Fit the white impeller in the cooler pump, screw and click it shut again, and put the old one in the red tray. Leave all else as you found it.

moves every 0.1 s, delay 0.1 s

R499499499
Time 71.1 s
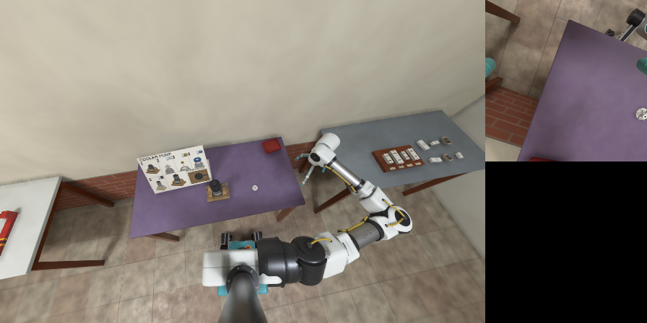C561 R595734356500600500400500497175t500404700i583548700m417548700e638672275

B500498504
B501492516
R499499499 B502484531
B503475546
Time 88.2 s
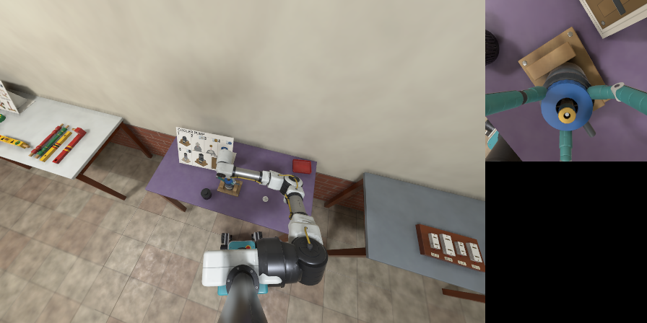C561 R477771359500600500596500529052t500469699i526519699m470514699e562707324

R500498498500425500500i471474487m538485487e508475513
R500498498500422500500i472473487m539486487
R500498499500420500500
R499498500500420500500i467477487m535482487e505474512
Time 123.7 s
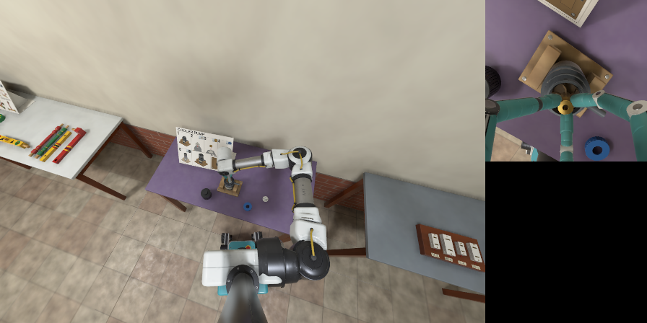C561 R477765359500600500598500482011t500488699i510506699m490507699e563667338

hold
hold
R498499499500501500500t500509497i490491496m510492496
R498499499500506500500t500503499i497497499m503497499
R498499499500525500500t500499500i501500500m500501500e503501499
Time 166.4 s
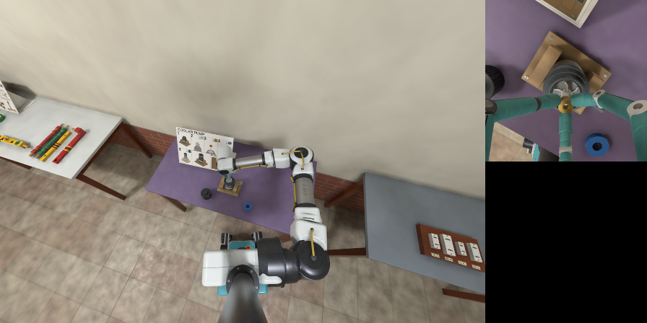C561 R477762359500600500598500478013t500487698i510506699m489506699e564666338

R499504499
R499505499
R499505499
R499506499
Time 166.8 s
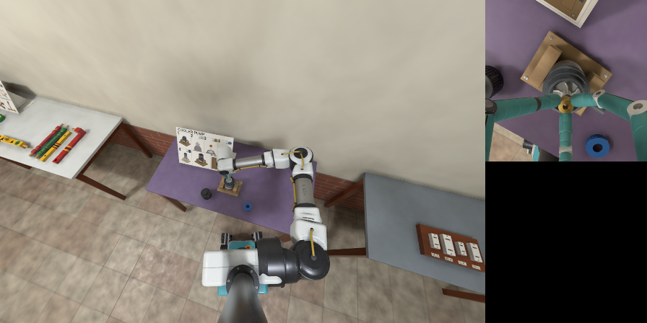C561 R477763359500600500598500478013t500487698i510506699m489506699e563667337

R499505499i487492495m513496496
R499504499
hold
hold
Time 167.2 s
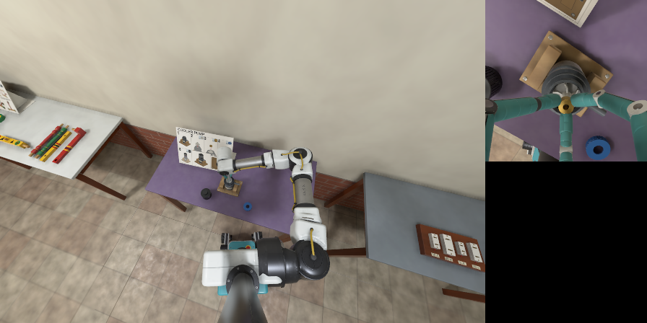C561 R477765359500600500598500478013t500487698i511506699m489506699e563668338

R499501499500522500500
R499500499500546500500e502505499
R499500499500566500500
R499500499500575500500t500507498i486494494m511493495
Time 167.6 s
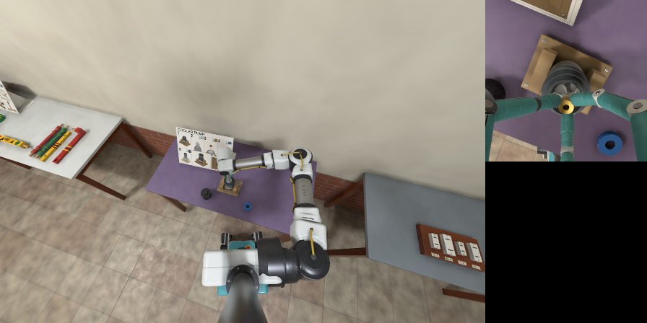C561 R477765359500600500585500447012t500487698i512504699m491509699e563669337

R499500499500579500500i485496495m510490496
R499500499500580500500e504514497
R499500499500580500500i484497495m509490496
R499500499500580500500
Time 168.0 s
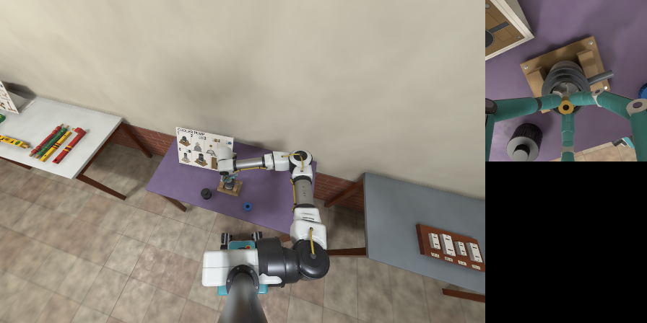C561 R477765359500600500519500402012t500487698i511504699m490508699e564673337

R499500499500580500500e502513497
R498500499500581500500i484497495m510490496
R498500500500581500500
R498500500500581500500
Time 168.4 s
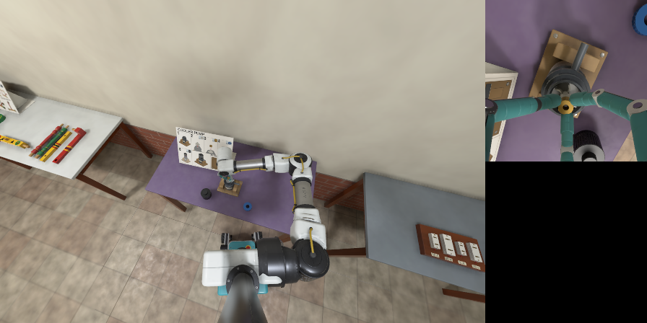C561 R477765359500600500440500420012t500487698i511505699m489507699e565677336

R499500500500581500500e501515496
R499500500500580500500i484498495m510490495
R499500500500580500500
R499500500500580500500
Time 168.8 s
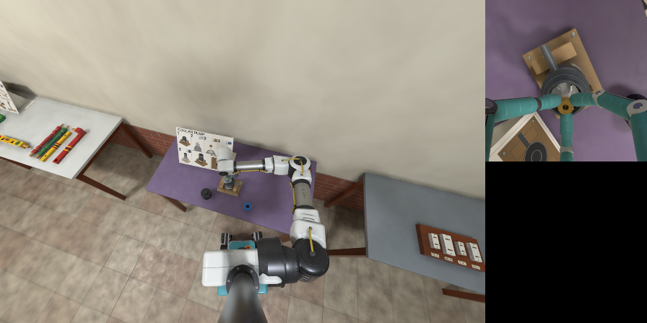C561 R477765359500600500400500490012t500487698i510506699m489506699e565682335

R499500501500581500500e500517495
R500500501500581500500
R500500501500581500500
R500500500500581500500
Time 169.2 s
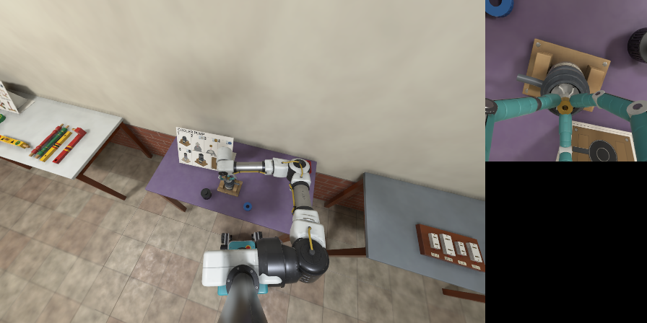C561 R477765359500600500426500567012t500487699i510506699m488506699e565687333

R500500500500581500500
R501500500500580500500e499520492
R501500499500580500500i486497495m512492495
R501500499500580500500
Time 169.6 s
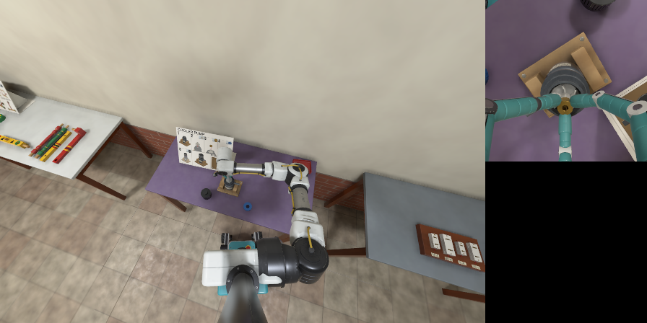C561 R477765359499600500501500600012t500487699i509506699m488506699e565694330

R501500499500580500500
R500500499500580500500e495523490
R500500498499580500500
R500500498499576499500
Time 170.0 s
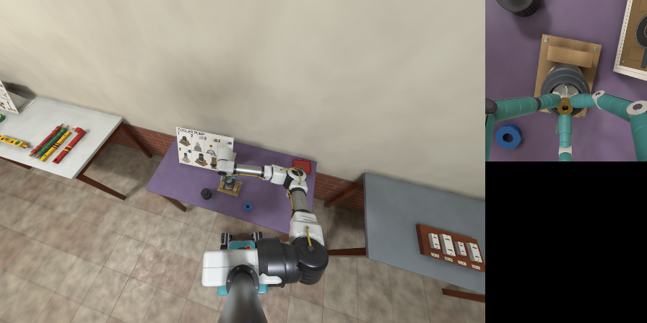C561 R477765359499600500575500567012t500487698i509506699m488506699e563701327

R500500498500557500500
R500500498500534499500
hold
hold
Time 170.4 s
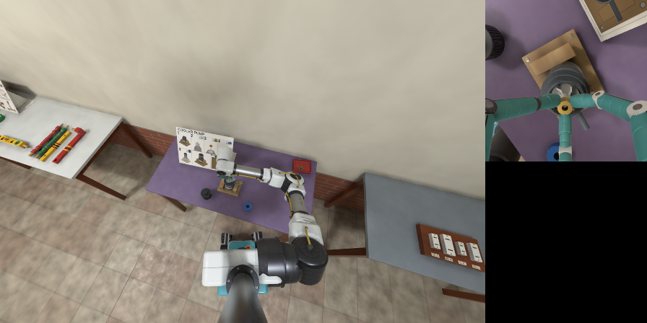C561 R477765359500600500597500524012t500487699i509506699m488506699e562706325

hold
Rt500507498i487496495m513493495
Rt500505499i490497497m510495497
R499500498500498500500t500502500i497499499m503498499
R499499498500494500500t500499500i500501500m499500500
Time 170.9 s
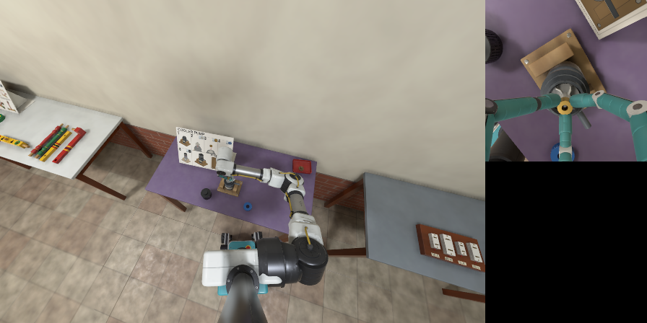C561 R478765359500600500598500522013t500486699i510506699m488506699e562706325

R499499498500475500500i501501500e504490505
R499499498500455500500t500498500i501501500m498501500
R499499499500438500500t500498500i501501500m498501500
R499499499500429500500t500496500i502502500m497502500e507477511
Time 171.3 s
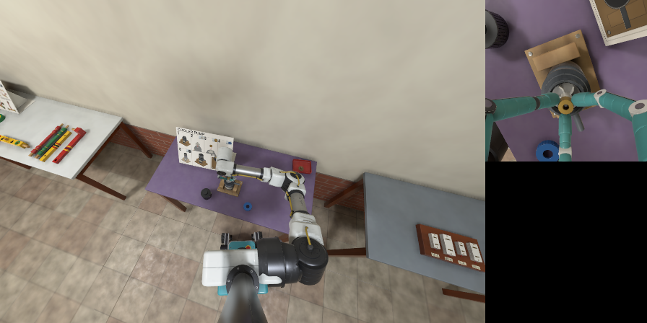C561 R477765359500600500584500555018t500484699i512507700m486507699e563702326

R499499499500426500500t500499500
R499499499500425500500m498501500
R499499499500424500500t500499500i503501500m499501500e505476510
R499499499500424500500i503501500m499501500
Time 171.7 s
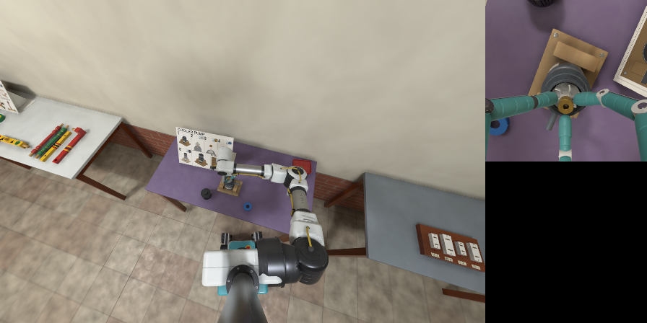C561 R477765359500600500521500598023t500482699i514509700m483509699e564696329

R499499499500424500500i503501500
R499499499500424500500m500501500
R499499499500424500500
R499498499500424500500e502480507
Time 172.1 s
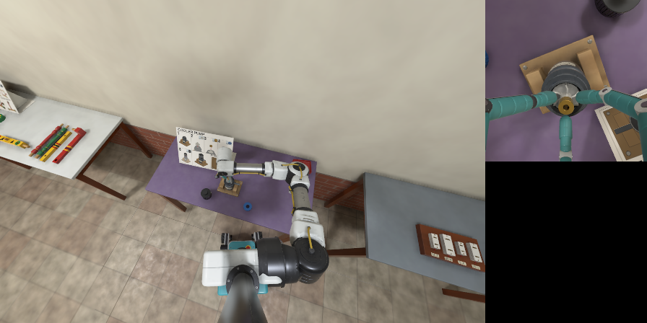C561 R477765359500600500445500584026t500481699i517510700m483510700e565690332

R499499499500425500500
R499498499500425500500
R499499499500425500500
R499499499500424500500e499482506
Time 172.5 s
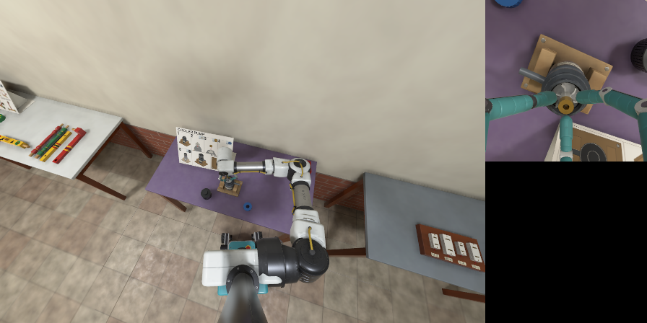C561 R477765359500600500402500520026t500481699i517510700m483510700e565684334

R499499499500424500500
R499499499500424500500
R499499499500424500500
R499499498500424500500
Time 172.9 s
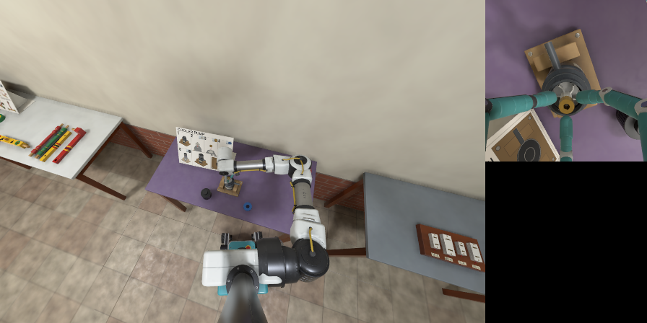C561 R477765359500600500417499444026t500481699i517510700m483510700e565679335

R499499499501424500500e498484504
R499499499501424500500
R499499499500424500500
R500499499500424500500t500502501i497498500m502499500
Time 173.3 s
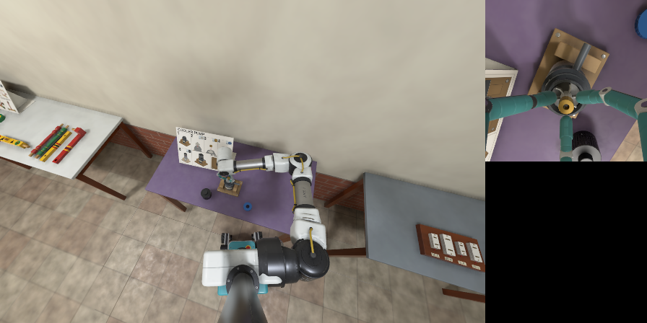C561 R477765359500600500482500402026t500481699i517510700m483510700e565674336

R499499499500424500500t500504501i496497500m504497500
R499499499500428500500t500504500i496497500
R499499499501448500500t500506500i495497500m504497500
R499499499501474500500t500506500i495498500m504498500e500494501
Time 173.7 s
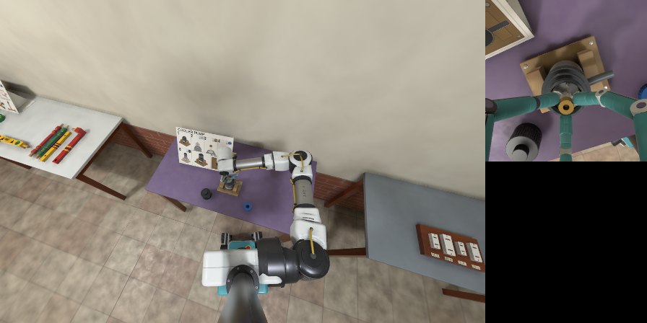C561 R477765359500600500553500415017t500486700i513507700m487507700e564672337

R499499499500510500500t500505500i499500500m501500500
R500499499500541500500t500504498i494496497m506498498
R500500499500562500500t500510496i487491494m514493495
R500500499500572500500t500515494i479487491m520488491e502511498
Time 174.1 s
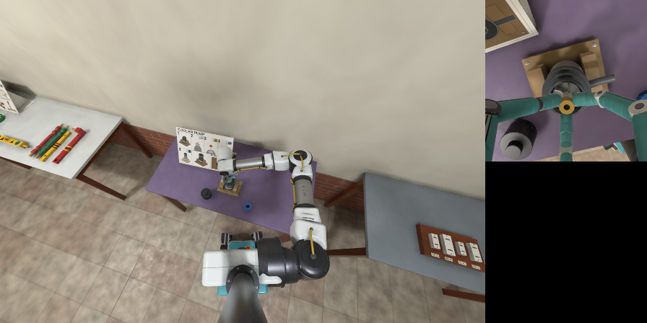C561 R477765359500600500532500405013t500488699i512506699m489507700e564672337

R500499499500576500500t500516493i478488490m521487490
R500499499500577499500m519488491
R500499499500578500500
R499498498500578500500
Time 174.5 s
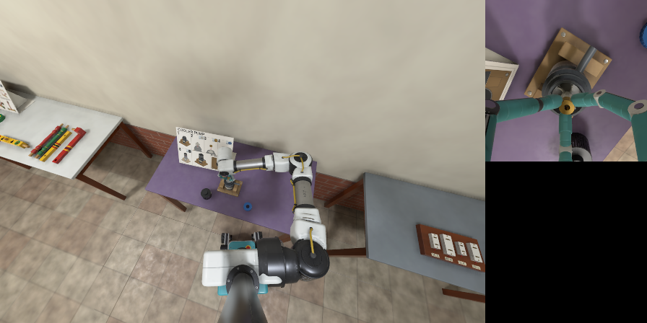C561 R477765359500600500455500411011t500489698i511506699m489505699e565676336

R499498498500578500500t500515495e502514496
R499499498500578500500m520490491
R499499499500578500500
R499499499500578500500
